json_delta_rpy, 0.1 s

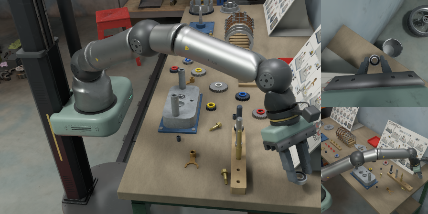R 700 -449 57, 30 -35 -89, -77 -64 0, 34. Camera 550 -1071 638, -20 81 -55, 98 18 -9

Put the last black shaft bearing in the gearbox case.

{"arm": {"position": {"x": -13.4, "y": 13.0, "z": 12.9}, "grip": 0.00}}
